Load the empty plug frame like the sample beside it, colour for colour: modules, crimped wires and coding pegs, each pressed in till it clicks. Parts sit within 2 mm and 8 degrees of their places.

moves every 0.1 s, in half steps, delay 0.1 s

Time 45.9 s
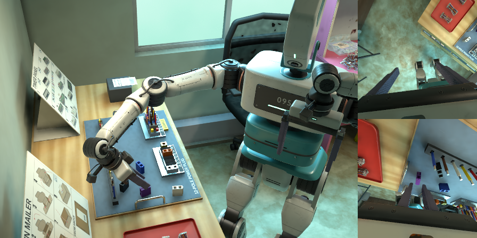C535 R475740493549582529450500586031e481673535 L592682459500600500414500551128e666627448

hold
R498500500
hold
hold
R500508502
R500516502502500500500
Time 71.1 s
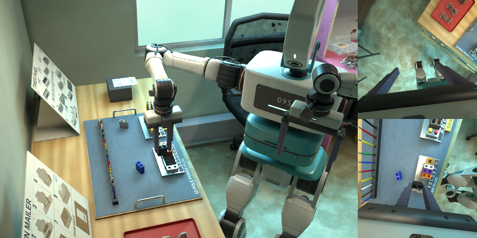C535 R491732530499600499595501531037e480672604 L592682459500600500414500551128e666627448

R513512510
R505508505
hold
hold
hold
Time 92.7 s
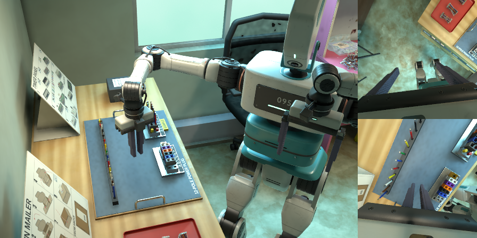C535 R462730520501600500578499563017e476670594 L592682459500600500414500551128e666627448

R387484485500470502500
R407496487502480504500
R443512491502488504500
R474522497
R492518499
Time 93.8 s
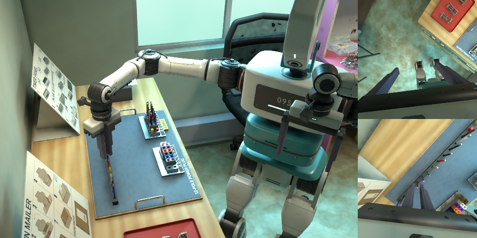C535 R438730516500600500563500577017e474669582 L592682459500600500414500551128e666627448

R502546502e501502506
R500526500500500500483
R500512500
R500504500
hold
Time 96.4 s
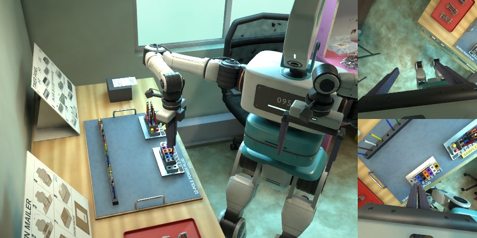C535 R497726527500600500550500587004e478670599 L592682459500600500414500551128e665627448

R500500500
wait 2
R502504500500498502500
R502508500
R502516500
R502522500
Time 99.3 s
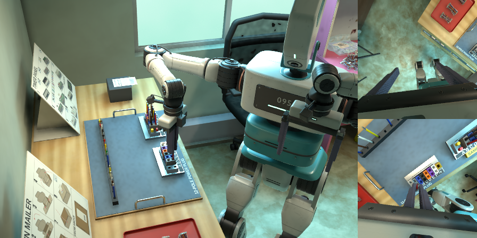C535 R498731527499600500549500587012e478671599 L592682459500600500414500551128e666627448

R487426505
R464448516
R434480529500502500509
R407502539500504500500
R392512546500504500500
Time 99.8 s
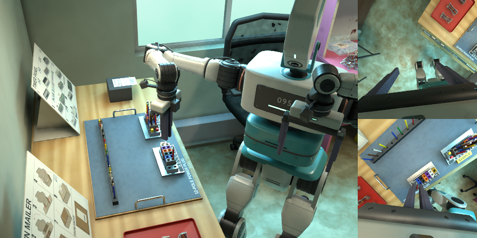C535 R490717530499600500549501587012e479671602 L592682459500600500414500551128e666627448

R386516547500504500500
R386516547500506502500
R386516549502506502500
R384516549502506502500e502508502 Le498500500
R384516547
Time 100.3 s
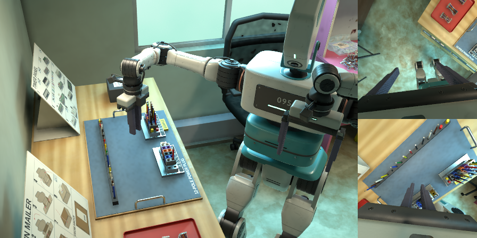C535 R460721543501600499553500585021e484673611 L592682459500600500414500551128e666627448

R386516545500504504500
R394520544
R409524536502502502500
R443528522
R477530507
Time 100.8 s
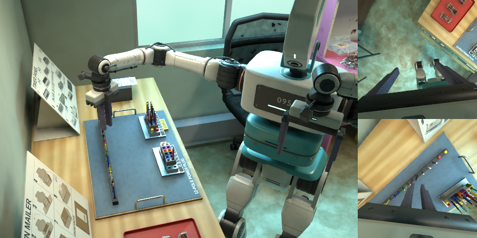C535 R431726554501600499556500583021e482673607 L592682459500600500414500551128e666627448

R494518501
R498508500
hold
hold
hold
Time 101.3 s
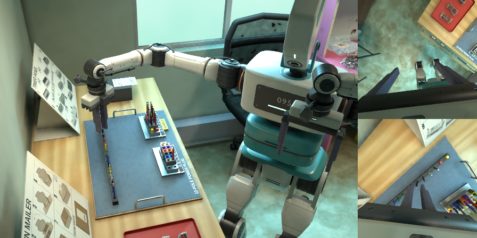C535 R428730556500600500556500583021e482673607 L592682459500600500414500551128e665627448

R500524500
R500546500500502500500
R500542500
R500526498500500502479
R500512500
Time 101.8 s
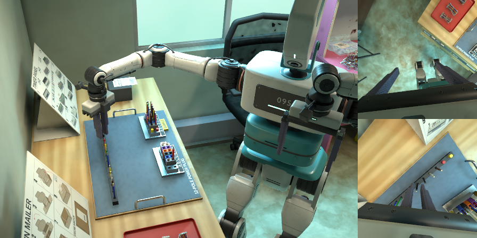C535 R428738555500600500557500582021e482673607 L592682459500600500414500551128e665627448

hold
hold
hold
hold
R500496500
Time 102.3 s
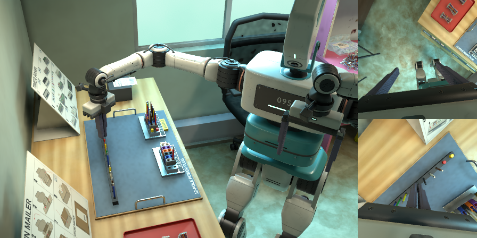C535 R428739556499600500557500582005e482674608 L592682459500600500414500551128e665627448

R500482498
R502466498
R509452495500498498500
R523446489498498498500
R558460470498498498500
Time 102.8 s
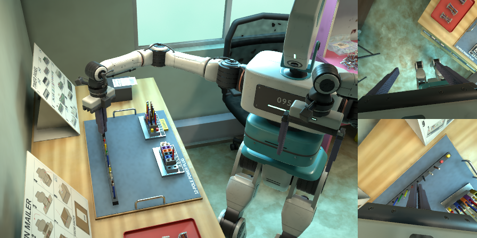C535 R430729554500600499556501583005e482673608 L592682459500600500414500551128e665627448

R587478458500496498500
R605488450500496498500
R611492446498496496500
R613492445497496494500
R613490445497494494500
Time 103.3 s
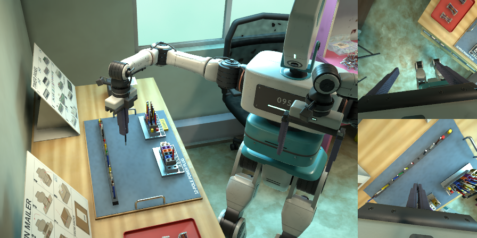C535 R454725543500600499553501585005e484673610 L592682459500600500414500551128e665627448

R613490445
R613494447498496496500
R608502450498496496500
R600508457498496496500
R574510470498498496500
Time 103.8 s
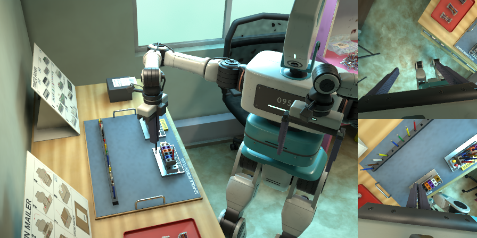C535 R487724528502600498549501587005e480672603 L592682459500600500414500551128e665627448

R544512483e494490485 Le498500500
R523510493
R513504495
R506502499
hold
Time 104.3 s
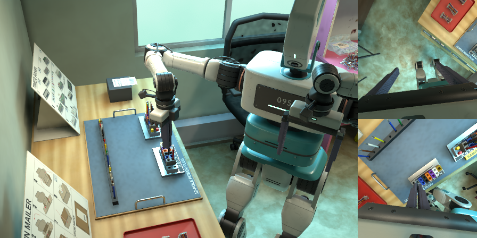C535 R493726526504600497549501587005e479670601 L592682459500600500414500551128e665627448

hold
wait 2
R498504500
R498510500
R498518500
R500522500
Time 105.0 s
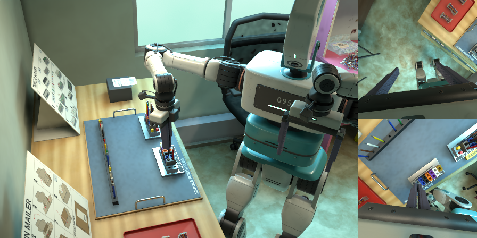C535 R493728526504600497549500587005e479671601 L592682459500600500414500551128e665627448

R502526500
R502528500
R500526500500500500500
R500520500
R500516500
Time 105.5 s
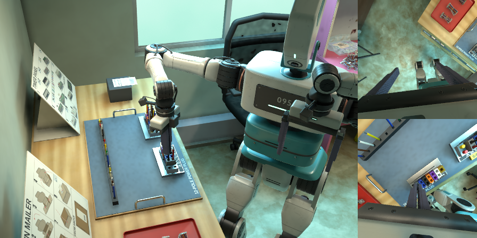C535 R493733526504600497549500587005e479672602 L592681459500600500414500551128e665627448

hold
R500508500
R502498500
R502496500
hold
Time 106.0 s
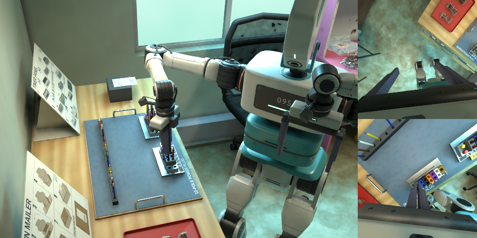C535 R493733526504600498549500587005e479672602 L592682459500600500414500551128e665628448

hold
hold
R500496500500500498510
R500496500500500498508
hold
hold
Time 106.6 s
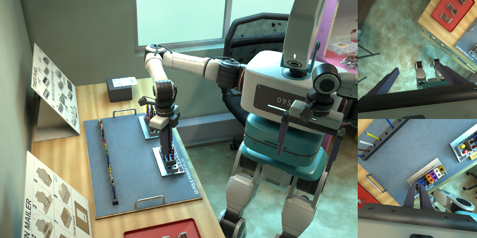C535 R493732526504600498549500587015e479672602 L592681459500600500414500551128e665627448

R500498500
R500484500
R500464500
R496440500
R490428501
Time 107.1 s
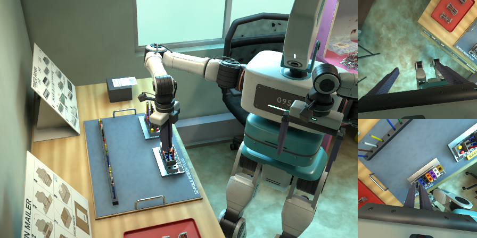C535 R493727526505600497549500587013e479671601 L592682459500600500414500551128e665627448

R464448500502504500500
R434480498502512502504
R405504499502520502500
R385516499504526502500
R377520500504532502500
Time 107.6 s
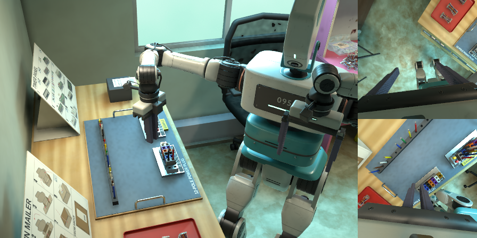C535 R476718525504600498559499581017e478670599 L592682459500600500414500551128e665627448

R377520498504534504500
R377522500501532506500
R381522498501528506500
R400522498502520504500e492490467
R426524499502512504500
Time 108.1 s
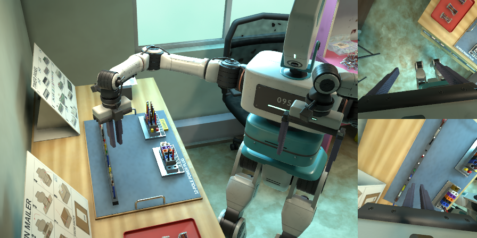C535 R444724525502600500579498561017e476669592 L592682459500600500414500551128e666627448

R458528499500506504500
R486530500
R498520500
hold
hold
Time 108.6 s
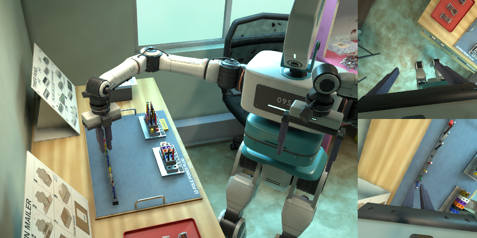C535 R437730525501600500581499558017e475669589 L592682459500600500414500551128e666627448

hold
hold
R500524500
R500546500500500502500
R500544500
R500526500500500500483
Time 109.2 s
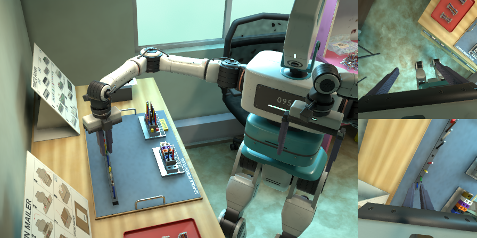C535 R437735525500600500581500558017e475670589 L592682459500600500414500551128e665627448

R502512498
hold
R500500500
hold
hold
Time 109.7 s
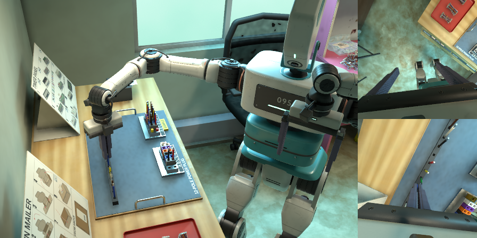C535 R437739525500600500581500558004e475671589 L592682459500600500414500551128e665627448

R500496500
R500482500
R502464500
R512450499
R530446501500496500500
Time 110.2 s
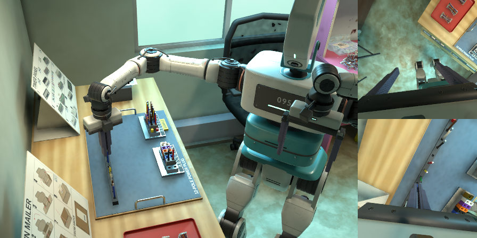C535 R437733525500600500581500558005e475670589 L592682459500600500414500551128e665627448

R566458506500486500500
R600476510500476500500
R618486510502468498500
R624488508502464496500
R626488509500464496500
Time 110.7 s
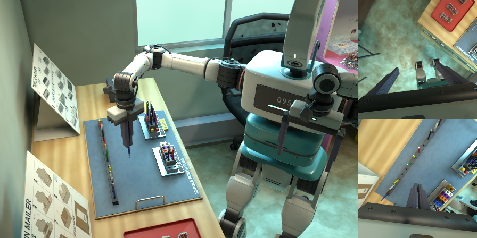C535 R460725527498600500568501573005e478670598 L592682459500600500414500551128e665627448

R626490511500466498500
R621498514500474498500
R611506515500484496500
R579510513
R545512509
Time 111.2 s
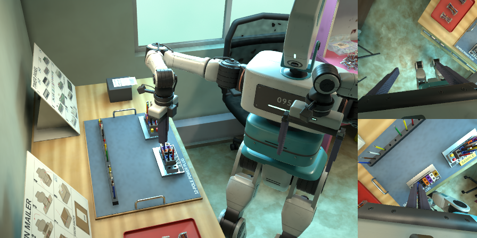C535 R491724530498600500549501587005e480671603 L592682459500600500414500551128e665627448

R524510505
R512504501
R506502501
hold
hold
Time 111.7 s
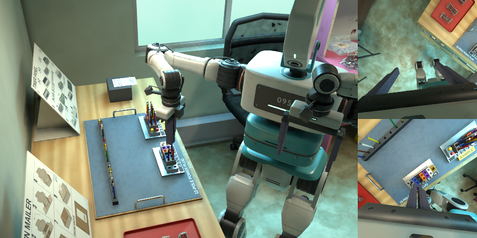C535 R496725531500600500549500587005e480672604 L592682459500600500414500551128e665627448

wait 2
R502504500
R502508498
R502516498
R502522500
R500526500
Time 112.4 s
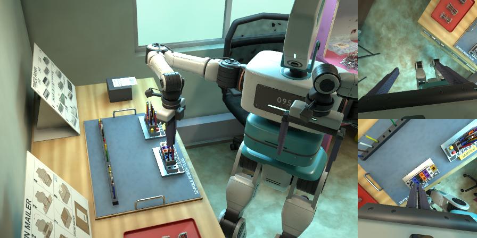C535 R496729531500600500549500587005e480672604 L592682459500600500414500551128e665627448

R500528500
R500526500
R502520500
R502516500
hold
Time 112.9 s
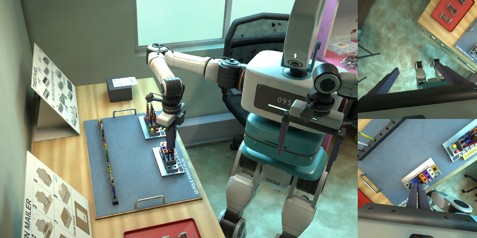C535 R496733531499600500549501587005e480672604 L593681459500600500414500551128e665627448

R500508500
R500498500
R502496500
R502496500
hold
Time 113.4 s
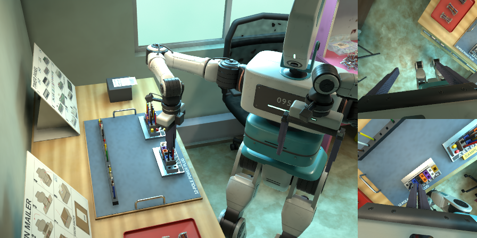C535 R496733531500600500549500587005e480672604 L592682459500600500414500551128e665627448

hold
R502496500500500500510
R502496500500500500508
hold
hold
R498496500
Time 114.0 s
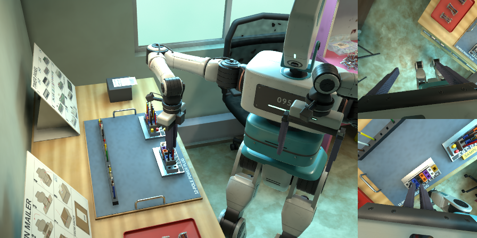C535 R497732531499600500549500587012e480672604 L592681459500600500414500551128e665627448

R498484500
R500464500
R498440502
R489426507
R465446522
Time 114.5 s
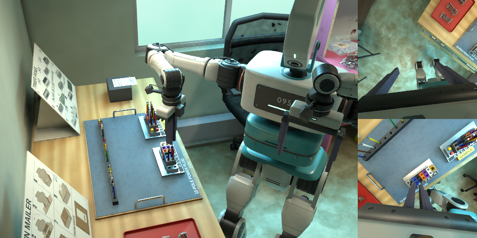C535 R496722532500600500549500587013e480671604 L592682459500600500414500551128e665627448

R439478539502500500509
R415500555
R402510563
R398514567
R395514568e530516536
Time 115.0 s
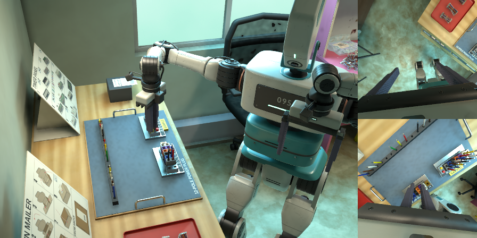C535 R473719546500600500549500587022e488674616 L592682459500600500414500551128e666627448

R393514568
R393514568
R395514568
R395512568
R393514568
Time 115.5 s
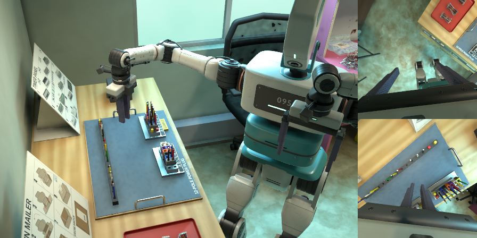C535 R447722563501600500549500587022e491675620 L592682459500600500414500551128e666628448

R394514566
R403518559
R418522551
R448528530
R479530512
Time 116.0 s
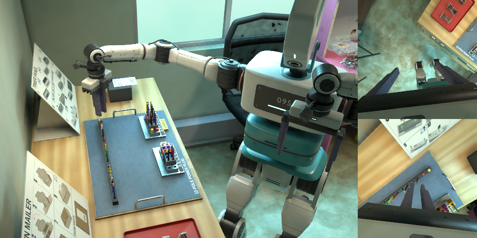C535 R423727579501600500550500587022e487673615 L592682459500600500414500551128e666628448

R494520501
hold
hold
hold
hold
R498524500e500508500 Le500498500
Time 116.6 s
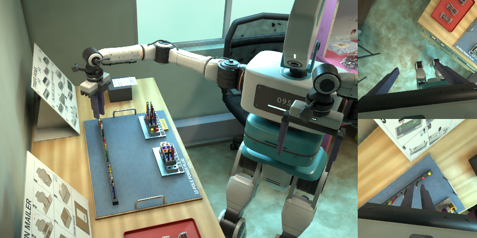C535 R421730579500600500549500587022e487673615 L592682459500600500414500551128e665627448

R498546498498500500500
R498544498
R502528500500498498478
R500512500
R500504500500500500500
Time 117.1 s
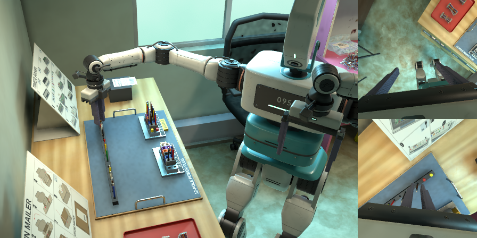C535 R421738579500600500549500587022e487674615 L592682459500600500414500551128e665627448

R500500500
hold
hold
R500496500
R500482498
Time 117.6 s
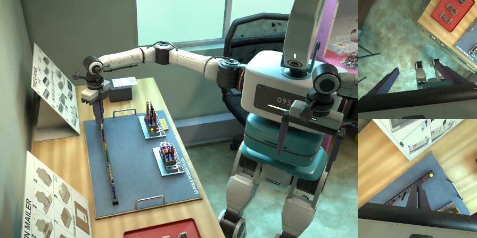C535 R421739579500600500549500587005e487674615 L592682459500600500414500551128e666627448

R500466498
R509452493
R524446485
R554460466
R583480447
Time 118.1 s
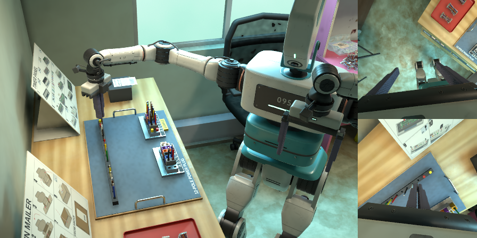C535 R423729577500600500549500587005e487674615 L592682459500600500414500551128e666627448

R598490437498500498500e518510520
R605492432496500496500e513514514
R607494432497500494500
R607494432
R609494432499500494500
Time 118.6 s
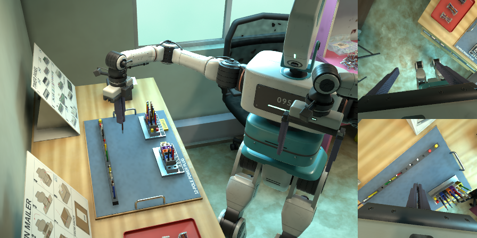C535 R449725561500600499549501587005e491676621 L592682459500600500414500551128e665627448

R609492430
R607492430498500496500
R605494430496500496500
R597502429
R585510429498500496500
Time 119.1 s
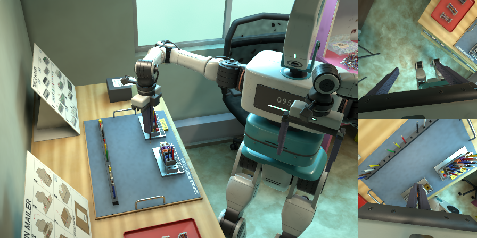C535 R478723543502600498549501587005e488674616 L592682459500600500414500551128e665627448

R559512444
R534510466
R516508482
R507504491
R502502496
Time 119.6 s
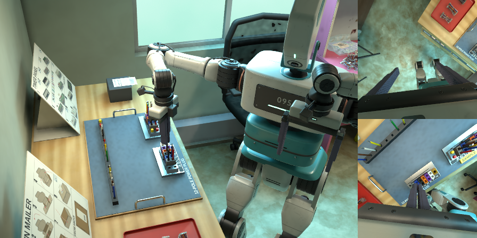C535 R492725531504600498549500587005e481672606 L592682459500600500414500551128e665627448

hold
hold
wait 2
R500504498
R500508498
R500516498
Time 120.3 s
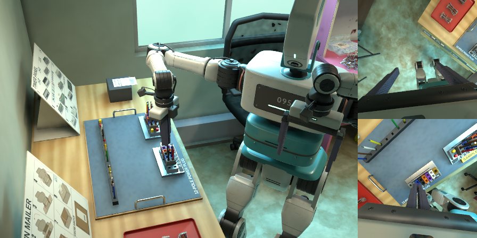C535 R492726530504600498549500587005e481672605 L592682459500600500414500551128e666627448

R500522500
R500526500
R500528500
R500526500
R500520500
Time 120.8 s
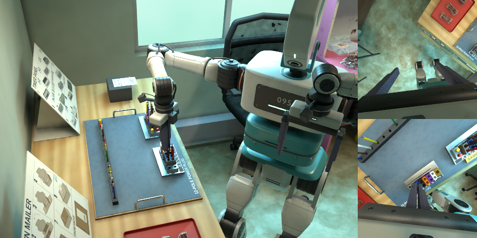C535 R492733530504600498549500587005e481673606 L592682459500600500414500551128e666627448

R502516500
hold
R502506500
R502498500
R502496500
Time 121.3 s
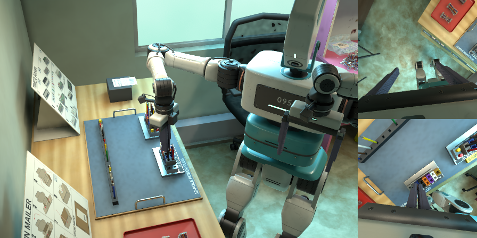C535 R492733530504600498549500587005e481673606 L592682459500600500414500551128e666627448

R502494500500500500500
hold
hold
R500496498500500500510
R500496498500500500508
hold
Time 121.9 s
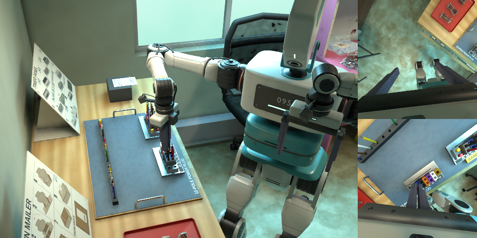C535 R492733530503600498549500587005e481673606 L592681459500600500414500551128e666627448

hold
hold
R502498502
R500498502
R500484500
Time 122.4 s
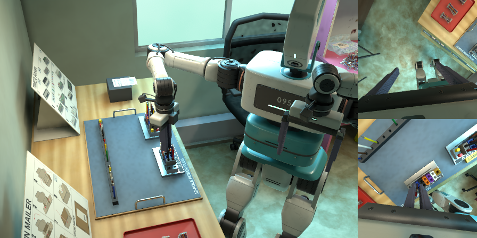C535 R492732530503600498549500587013e481673606 L592682459500600500414500551128e666627448

R500464500
R498440500
R488428501
R463448508502502500500
R434480512502504500504
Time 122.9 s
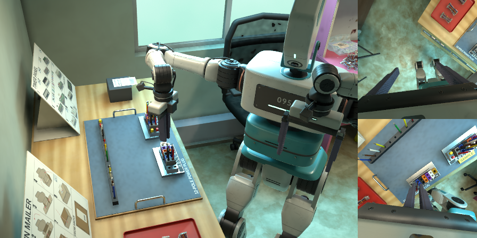C535 R490719530503600498549501587013e480671604 L592682459500600500414500551128e666627448

R403504517502508500500
R385514521502510502500
R379518522502512504500
R379520520502514504500
R379520520502512504500
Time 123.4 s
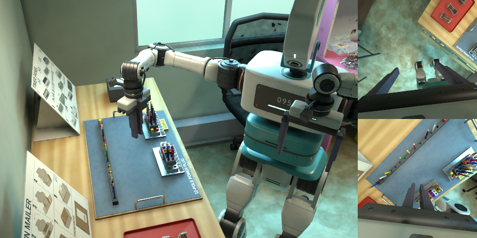C535 R462720535503600499557500582017e481672606 L592682459500600500414500551128e666627448

R379520520502512504500
R389524519502510504500
R405528517502506504500e489494473 Le502500500
R441530509
R475528503
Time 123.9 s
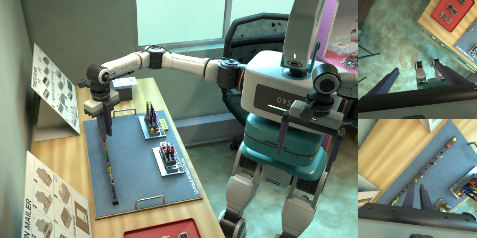C535 R433727540502600500564499577017e478672599 L592682459500600500414500551128e666627448

R494522501
hold
hold
hold
hold
R500524500
